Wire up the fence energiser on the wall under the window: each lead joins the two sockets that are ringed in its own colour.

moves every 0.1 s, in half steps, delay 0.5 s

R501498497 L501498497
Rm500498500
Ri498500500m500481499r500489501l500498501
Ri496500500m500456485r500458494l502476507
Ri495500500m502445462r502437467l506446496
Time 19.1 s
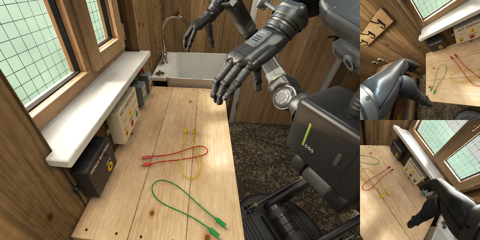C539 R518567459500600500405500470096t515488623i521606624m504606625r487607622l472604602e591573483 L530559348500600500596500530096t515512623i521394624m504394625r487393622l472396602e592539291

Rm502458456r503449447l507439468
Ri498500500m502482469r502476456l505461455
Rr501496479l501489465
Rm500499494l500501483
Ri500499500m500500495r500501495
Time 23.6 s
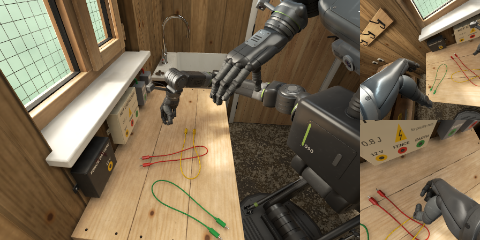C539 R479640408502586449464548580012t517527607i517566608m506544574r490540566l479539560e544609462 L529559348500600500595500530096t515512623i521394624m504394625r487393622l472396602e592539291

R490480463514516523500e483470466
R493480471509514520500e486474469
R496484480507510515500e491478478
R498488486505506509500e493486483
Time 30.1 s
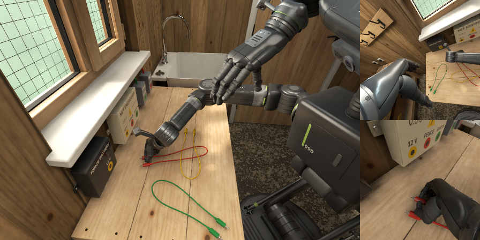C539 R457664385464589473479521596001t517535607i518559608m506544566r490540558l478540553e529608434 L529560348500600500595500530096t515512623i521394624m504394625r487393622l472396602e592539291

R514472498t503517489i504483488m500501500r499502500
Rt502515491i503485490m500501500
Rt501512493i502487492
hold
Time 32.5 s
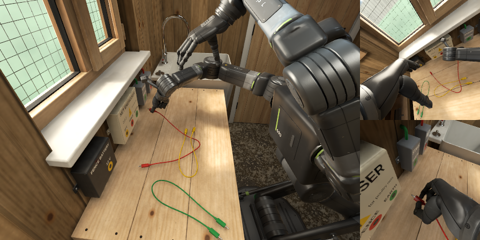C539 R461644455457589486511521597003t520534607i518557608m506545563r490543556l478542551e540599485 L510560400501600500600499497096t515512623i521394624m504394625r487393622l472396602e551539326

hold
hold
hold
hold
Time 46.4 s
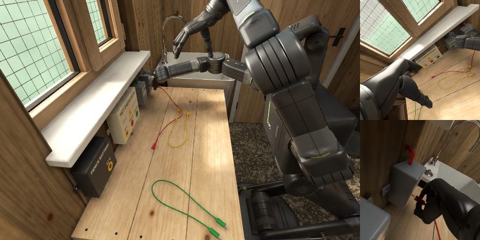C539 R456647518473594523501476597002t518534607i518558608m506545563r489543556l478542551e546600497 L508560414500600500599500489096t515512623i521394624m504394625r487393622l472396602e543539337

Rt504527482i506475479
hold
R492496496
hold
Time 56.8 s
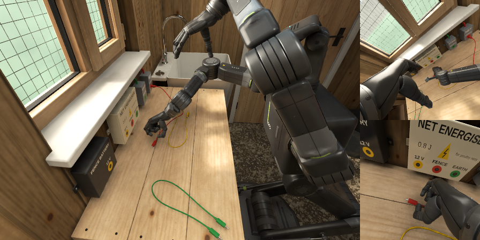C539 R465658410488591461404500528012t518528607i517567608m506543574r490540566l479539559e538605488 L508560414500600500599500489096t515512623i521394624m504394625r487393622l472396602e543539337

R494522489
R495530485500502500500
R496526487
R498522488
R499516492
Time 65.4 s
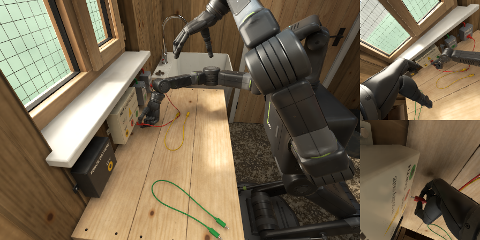C539 R445647421449524417505597525002t517535605i518558608m506545562r490543556l478542550e539615488 L508560414500600500599500489096t515512623i521394624m504394625r487393622l472396602e543539337

R497496499t502515492i503484490
Rt502518490i504482488
Rt503520488i504479486
R497496499500500500500t504522486i505477484
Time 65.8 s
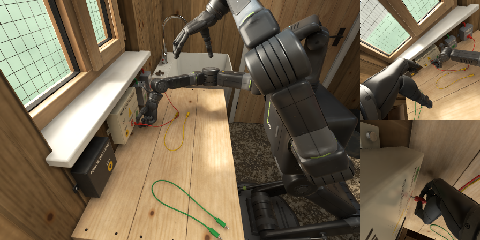C539 R443647422449524417505597525002t517535605i518558608m506545562r490543556l478542550e538615487 L508560414500600500599500489096t515512623i521394624m504394625r487393622l472396602e543539337

R499496498t504524484i505476482
R497496499t505526483i506475481
R496496499
R493496498
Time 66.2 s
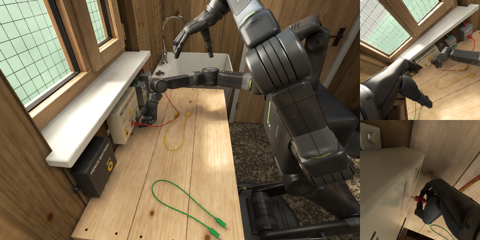C539 R443647422449524418505597525002t517535605i519558608m506545562r490544556l478542550e538615487 L508560414500600500599500489096t515512623i521394624m504394625r487393622l472396602e543539337

R489494499
R487494500
R485492500
R485492500
R481492500
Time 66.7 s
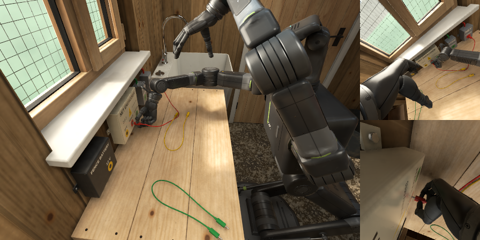C539 R443647422449524417505597525001t517535605i518558608m506545562r490544556l478542550e538615486 L508560414500600500599500489096t515512623i521394624m504394625r487393622l472396602e543539337

R479490500
R477490499
R475490500
R479490500
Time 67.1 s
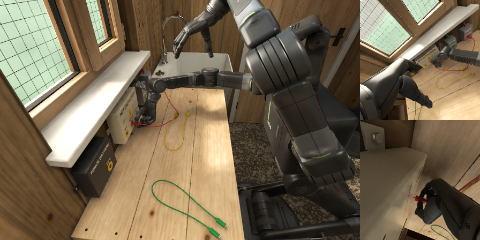C539 R442647422449524417506597525001t516536605i518558608m506545562r490544556l478542550e537615485 L509559414500600500599500489096t515512623i521394624m504394625r487393622l472396602e543539337

hold
hold
R489494499t507521487i506476483m500500501r500499501l501499501
R497496497t505511495i503486491m500499505r500498503l501498503
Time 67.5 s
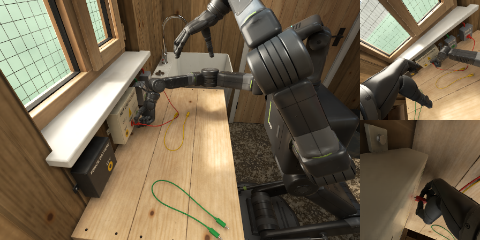C539 R440647422449525417506597525000t514537604i518559608m506545562r490544556l478542550e536615483 L509559414500600500599500489096t515512623i521394624m504394625r487393622l472396602e542539337

R499496496t504498501i500500498m500498510r500499505l501498506
R501496496t503493503i499505500m500500508r500498506
R503498497t503492503i499505500m500500504r500499504l500499504
R511500494t502493502i499504500m500500503r500500502l500499503
R519500494t501498500i500502500m500500504r500500502l500499504
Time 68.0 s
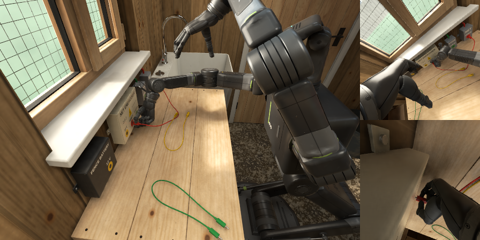C539 R440647422449524418506597525000t514537604i518559608m506545563r490543556l478542551e536615484 L509559414500600500599500489096t515512623i521394624m504394625r487393622l472396602e542539337

R527500493t500501500m499500504r500500502l501500504e512496517
R528500495i500499500m499500505r500500502l501500504
R528500495r500500502l501500503
Rr500499501
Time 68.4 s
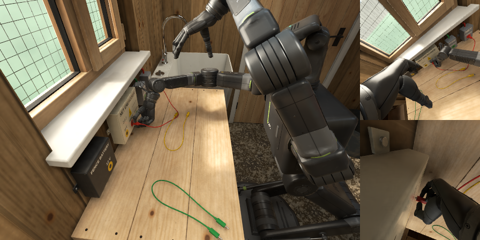C539 R440647422448524418505597525009t517530607i518564608m507544570r490541563l478540557e537615485 L508560414501600500599499489096t515512623i521394624m504394625r487393622l472396602e542539337

R510500497m500501501l501500500
Rl500500499
Rm501501500l500500498
hold
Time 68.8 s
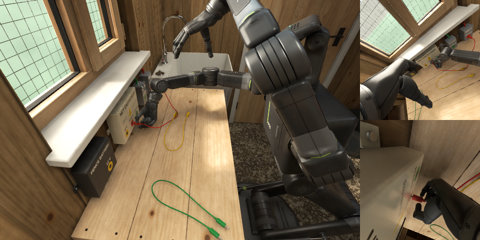C539 R445647421449524418505597525010t518529607i518565608m506543575r490541565l479539561e539615488 L508559414500600500599500489096t515512623i521394624m504394625r487393622l472396602e543539337

Rt500505500i501495500m500500499
Rl500500499
Ri501495500
Ri500495500m500500499
Ri500495500
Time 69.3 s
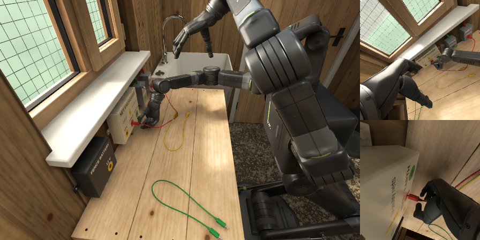C539 R446647421449524417505597525009t518530607i518565608m507544576r490540566l479539561e540615489 L508560414500600500599500489096t515512623i521394624m504394625r487393622l472396602e543539337

Rt500501499i500495500
Rt500503500i501495500
Rt500499500i500499500
Rt501508496i502492495m500500499r500500499l500501499
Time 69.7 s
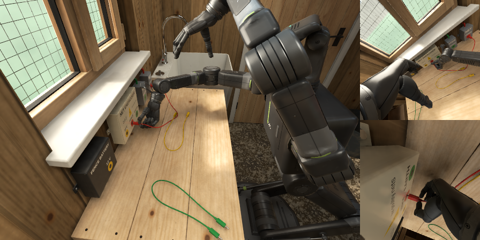C539 R446647421449524417505597525002t517534607i519559608m506543575r490540566l479539560e540615489 L508560414500600500599500489096t515512623i521394624m504394625r487393622l472396602e543539337

R501496497t502516490i503485489m500500497r500500497l501500497
Rt503521486i504480485l501500497
Rt503520487m500500497r500500497l501501497
Ri504482487m500500497r500500497l501500497
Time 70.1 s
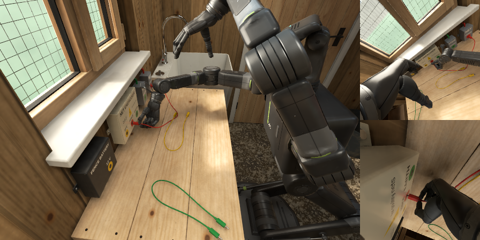C539 R446647421449524417505597525000t517535607i519555609m506543574r490540566l479539560e540615489 L508560414500600500599500489096t515512623i521394624m504394625r487393622l472396602e543539337

Rt503522486i504480485m500500497l501500498
Rt504524483i505478483m500500497r500500497l500500498
Rt504524483i505478482m500500497r500501497l500500498
Rt504523483i505478481m500500497l500500498
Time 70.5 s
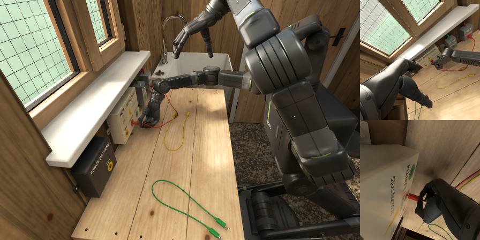C539 R446647421449524417505597525000t517538605i519552607m506544571r490540562l479539557e540615489 L508560414500600500599500489096t515512623i521394624m504394625r487393622l472396602e543539337

Rt505524482i506478480m500500497r500501498l500501498
Rt505525482m500500497
R497494503t505525481i506477479r500501499
R492492502i506477478m500501498r500501499l500501499
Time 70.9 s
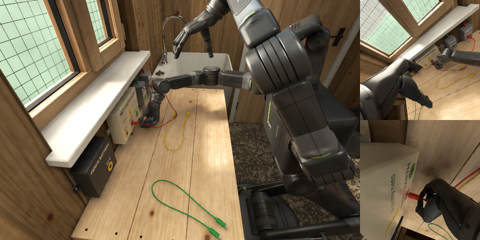C539 R446647420449524417505597525000t518541605i520549607m506544567r490540559l479540554e540615489 L508560414500600500599500489096t515512623i521394624m504394625r487393622l472396602e543539337

R488490502t505525480r499501499
R486490502r499501499l500501499
R484488503r500502499
R480488504
R478486505r500501500
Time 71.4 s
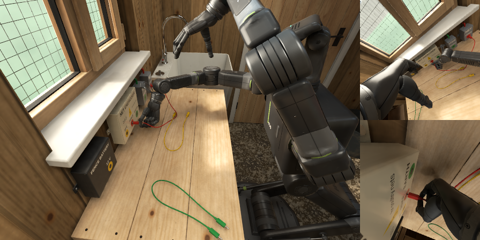C539 R446647420449524417505597525000t517542606i519550608m507545564r490541557l478541552e539615488 L508560414500600500599500489096t515512623i521394624m504394625r487393622l472396602e543539337

R477486505
R475488506
hold
R478490509
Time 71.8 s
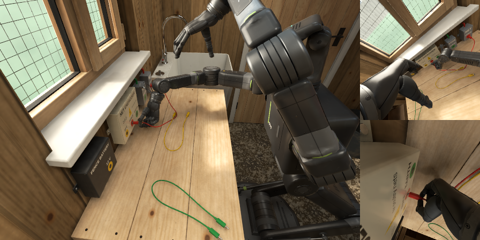C539 R446647420449524417506597525000t517542606i519550608m506546563r490543556l478542551e539615487 L509559414500600500599500489096t515512623i521394624m504394625r487393622l472396602e543539337

hold
hold
R475496508
R475500506
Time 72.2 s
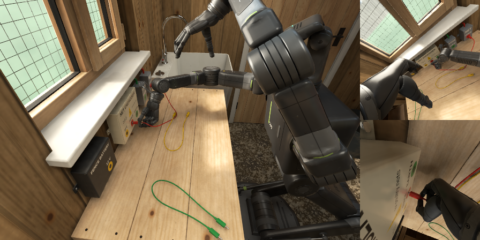C539 R446646419449524417506597525000t517542605i519550608m506546563r490543556l478542551e538615486 L509559414500600500599500489096t515512623i521394624m504394625r487393622l472396602e543539337

R473500507
R480498509
hold
hold
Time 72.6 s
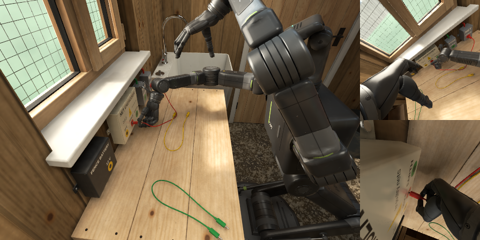C539 R446646419449524417506597525000t517542606i519550608m506546563r490543556l478542551e538615487 L509559414500600500599500489096t515512623i521394624m504394625r487393622l472396602e543539337

hold
hold
hold
R487498506
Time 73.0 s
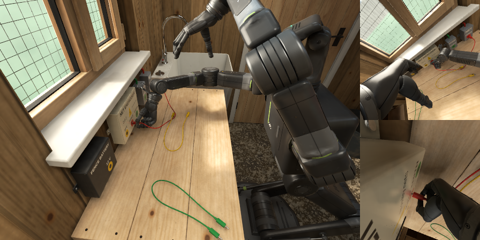C539 R443647419449524417505597525000t517542606i519550608m506546561r490543556l478542551e537615485 L508560414500600500599500489096t515512623i521394624m504394625r487393622l472396602e542539337

R487502504
R485502505
R487500504
hold
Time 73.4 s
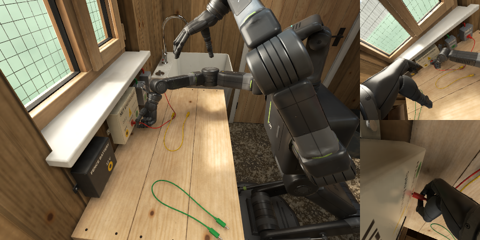C539 R443647419449524417505597525000t517542606i519550608m506546561r490543556l478542551e537615485 L508559414500600500599500489096t515512623i521394624m504394625r487393622l472396602e542539337

Ri506476477
hold
hold
Lm500501500
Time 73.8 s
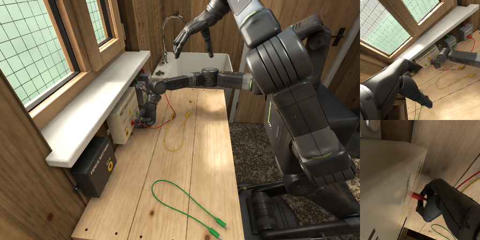C539 R442647419449524417505597525000t517542606i519550608m506546561r490543556l478542551e536615484 L508560414500600500599500489096t515512623i521394624m504394625r487393622l472396602e542539337

Li498500500m500515500r500508501l500501501
Li496500500m500547485r500538496l502520507
Li495500500m501555465r502563471l505552498
Lm502542453r502554450l507563471
Li498500500m502518464r502527451l505542452
Lr501505473l502513461
Ll500499482
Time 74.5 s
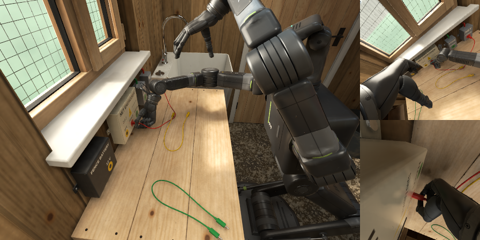C539 R442647419449524418505597525000t517542606i519550608m506546561r490543556l478542551e536615484 L509559414500600500599500489096t515512623i520394624m504403625r487398622l472397603e542539337

Lr501500498
R494496502t505522482i505479480m500499503r500500501l500500501 Lt500495501i500505501r500500498l501500498
R499496498t503510493i502492491m500499504r500499502 Lt500489501i500511501
R507498496t501493499i499510498m500496508r500499505l501498504 Lt500488501i500511501
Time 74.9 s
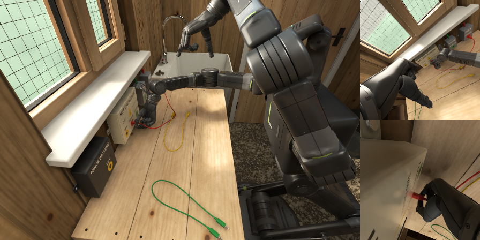C539 R442647419449524418505597525000t517542606i519550608m506546561r490543556l478542551e536615484 L509559414500600500599500489071t515512623i516396624m506456577r489460572l479463570e542539337

R511498496t501486501i498517500m500498508r500498505l501498507 Lt500489500i500512496
R522498497t501485502m500499508r500499505l501498506 Lt500490494i500513487
R534496495t500489501i498510501m500500509r500499504 Lt500488487i500514483
R546496500t499496500i499503500m500501511r500499505l500500502 Lt501489483i501511487
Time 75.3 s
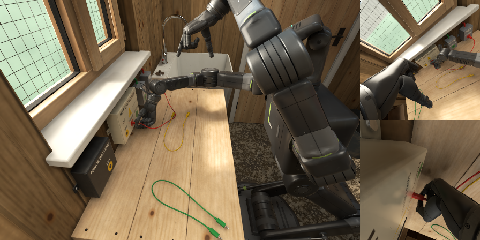C539 R442647419449524418505597525000t517542606i520550608m506546561r490543556l478542551e537615484 L508559414500600500599500489067t515509624i516398625m506457575r490460567l479461560e542539337

R553490515t499500500m500502510r500499505e533492544 Lt501491487i501510494
R559482527504496499500t500501500i500499500r500499506 Lt501489494i501510499
R563472534510492499500m499500502 Lt501489498i501505500
R571460538518484496500m500498497 Lt500495499i501505500
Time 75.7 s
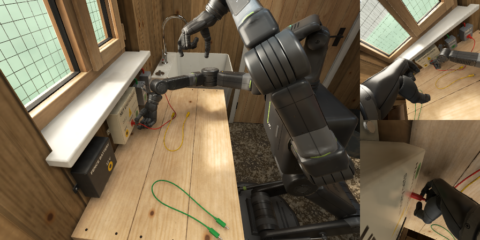C539 R444647420448524418505597525011t518529607i518565608m506543569r490541562l479539558e538615487 L508560414500600500599500489042t515494622i516417617m506457575r490460566l479461560e542539337

R576448541524476496500r500500498
R581440543531470498500m500499498r500501497
R585434544537466499500m500500498r500501497 Lt500499500
R588432545540464502500r500500498 L501508502t501498500
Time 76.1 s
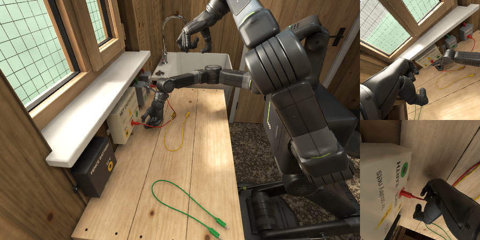C539 R454646423450525417505596526014t517527607i517567608m506545579r490540569l478539559e545613496 L508560414500600500599500489022t517480607i517430608m506457575r490460566l479461560e543539337

R585432544541464504500 L499526511504502499500t501497500
R585434542540462506500m500501499e537452524 L498548521508504499500t500499500i500502500m500500499
R582434541540462506500 L496564528510504499500t500496499i501506498m500500497r500499498l500500498
R584434540539462511500 L496576535510504499500t500499500i500501500m500500499r500499500l500500499
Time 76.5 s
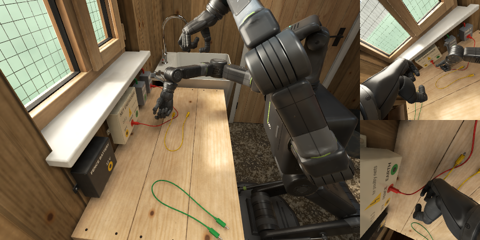C539 R469637431463539416501591542012t517527607i517566608m506543577r490540567l478539559e552606503 L508560414500600500599500489017t517477606i518433608m506457575r490460566l479461560e543539337

R584434538540462512500 L496588541512504498500t500499500i499498500m500500501l500500501
R584434538538462515500 L498594545514506498500r500500501l500500501e466532507
R583434536537462518500 L498600545515506500500e467534508
R583434536536462520500 L498602545515506500500e466538513
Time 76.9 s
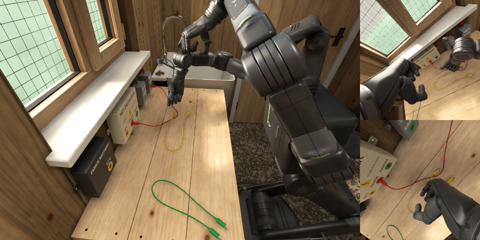C539 R485626439480560422486577563013t517527606i517566608m506543575r490540566l478539559e559597507 L508566417501600503599500487013t517474606i518434608m506457574r490460566l479461560e539542336

R583436536535462523500 L496606547514506498500e464544518
R583436536533462523500 L496604547516506497500e465546522
R581438537529462526500 L496602547514506498500e468548525
R583438536528462529500 L498606545514506498500e459568528
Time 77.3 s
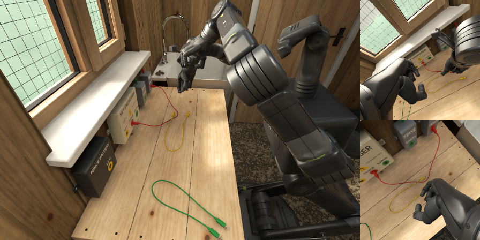C539 R501614448491577436464557574013t517527607i517566608m506544574r490540566l478539559e568591511 L507583426503599510599499484012t517473606i517434607m506457574r490460566l479461560e533547337

R581440535526464529500 L498604545514506498500e448594529
R577444532524466528500 L498606545514506498500e446610528
R571448532521466527500 L498606545514506498500e453618532
R556460524515474520500 L498604545514504498500e463620529
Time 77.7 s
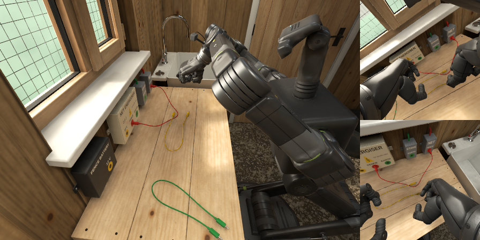C539 R517603456492588453439533572013t517527606i517566608m506544574r490540566l478539559e580589516 L506602435504598519598500480012t517473606i517434607m506457574r490460566l479461560e526556341

R531478511508486512500 L499604544514504498500e472616526
R511490501 L500596540512504498500e483608526
L498594534510504499500e491604524
L499580530510504499500e496598520
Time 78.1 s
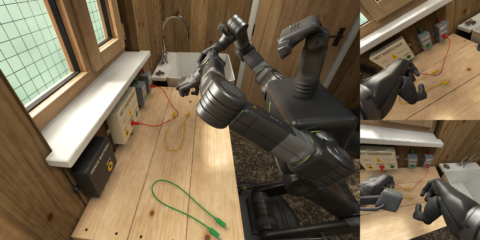C539 R531593463484592465420509559013t517527607i517566608m506544574r490540566l478539559e595592519 L505623444507596527597499476012t517473606i517434607m506457574r490460566l479461560e517574346

L500570525e502590518
L504560520506502498500
L505550515
L502534508
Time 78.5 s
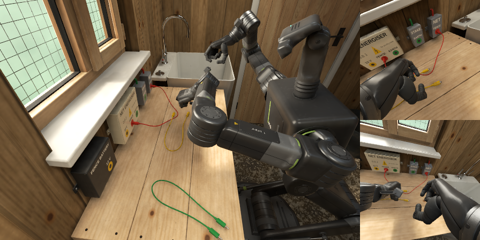C539 R537589466480593469415499552013t517527607i517566608m506544574r490540566l478539559e600594520 L505642453510593534596500473012t517473606i517434607m506457574r490460566l479461560e513596351

hold
hold
hold
hold
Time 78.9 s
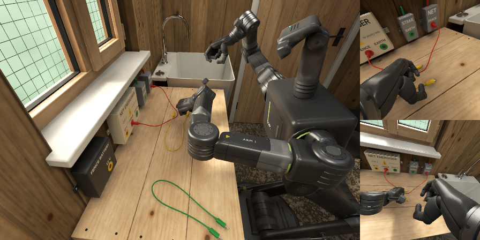C539 R536589466480593468415500552013t517527607i517566608m506544574r490540566l478539559e600594520 L505656458512592538596500472012t517473606i517434607m506457574r490460566l479461560e513610354

hold
L501496497
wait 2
L504506505e505520509
L504516511503500501500e510538518
R501498497 L505524515e512542517
L504524513
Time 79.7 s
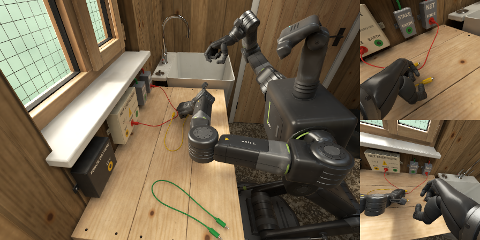C539 R536589466480593468415500552013t517527606i517566608m506544574r490540566l478539559e599594520 L505659459512591539596500472012t517473606i517434607m506457574r490460566l479461560e514611354

L505522509
L504516505
L503510503
L503506501
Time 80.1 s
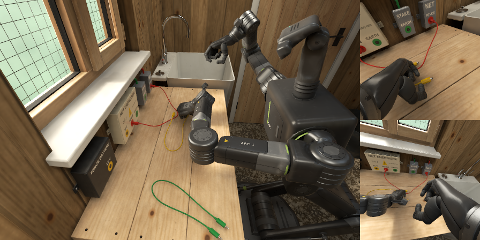C539 R536589466480593468415500552013t517527607i517566608m506544574r490540566l478539559e600594520 L506662461512591539596500472012t517473606i517434607m506457574r490460566l479461560e515616356

hold
hold
Lt500498500i500502500
Lt500496500i500505500
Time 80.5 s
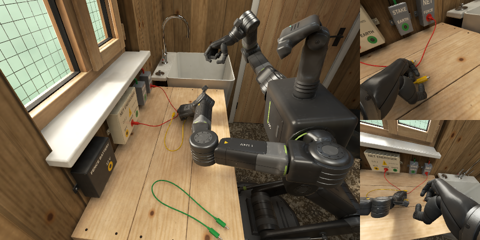C539 R536589466480593468415500552013t517527607i517566608m506544574r490540566l478539559e600594520 L506665463511591540596500472012t517473606i517434607m506457574r490460566l479461560e516619357

Lt500496501
Li501505500
Lt500498500i501505500
Lt500498500i501505500
Lt500497500i500505500
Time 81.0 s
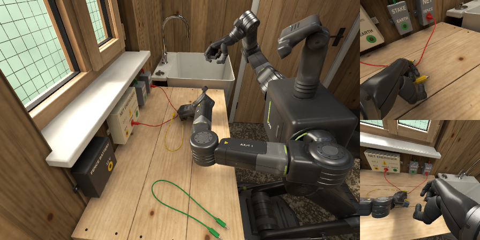C539 R536589466480593468415500552013t517527607i517566608m506544574r490540566l478539559e600594520 L506666463511591540596500472010t517471606i518435608m506457574r490460566l479461560e516619357

Lt500496498i500504497m500500499
Lt501486492i502513491m500500497r500500497l500500498
Lt503477485i505521484l501500497
Lt503481489i502518488m500500497r500500497
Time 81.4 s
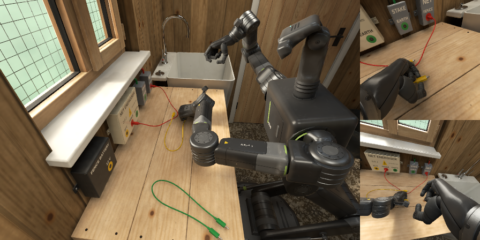C539 R536589466480593468415500552013t517527607i517566608m506544574r490540566l478539559e600594520 L506666463511591540596500472004t518468606i519441608m506457574r490460566l479461560e516619357

Lt503484492i498515492m500500497r500500497l501499497
Lt503489495i500511495m500500497r500500497
Lm500500497r500500497l500500498
Lm500500497r500500497l500500498
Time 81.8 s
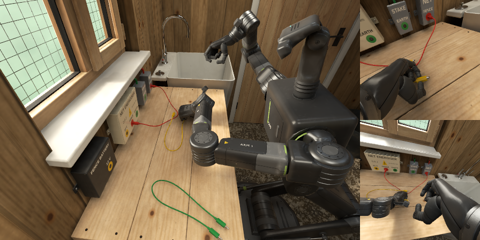C539 R536589466480593468415500552013t517527607i517566608m506544574r490540566l478539559e600594520 L506666463511591540596500472001t517466605i524443607m506457573r490460565l478461558e516619357

hold
L510492497500498500500m500500497r500499497l500499498
L523480495
L541462485499496496500
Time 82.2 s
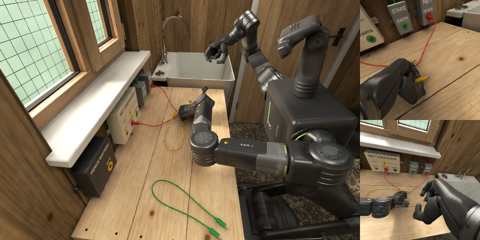C539 R536589466480593468415500552013t517527606i517566608m506544574r490540566l478539559e600594520 L506666463511591540596500472001t518466606i518442608m506457568r490460561l479460555e516619357

L554446472498490494500m500499498r500499499l500499499e495472497
L556438451496482489500e491464490
L550432432494472481500t502486492i503515491r499499499l500499499e488462481
L533436412493462473500t502483491i504517489m500499499r499499499e483444466
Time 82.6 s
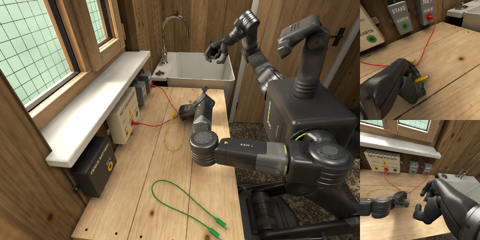C539 R536589466480593468415500552013t517527607i517566608m506544574r490540566l478539559e600594520 L508665463511591540596500473001t518466606i518442608m506456565r490459557l478459552e516619357

L515440403495456470500t502481489i504519487e482424451
L499450398498454467500t503478487i505521485r500499499e482416437
L487458395500452466500t503476485i505523483e485438427
L477466394502452466500t504475484i506523482e487464414
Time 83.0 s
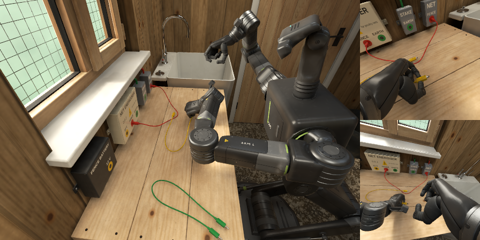C539 R536589466480593468415500552013t517527606i517566608m506544574r490540566l478539559e600594520 L517654455513591539598493483002t518466606i519442608m506456563r490458557l478458551e514613355

L469470397504452465500
L463476396506452467500
L458482396509452468500
L454484395513452469500
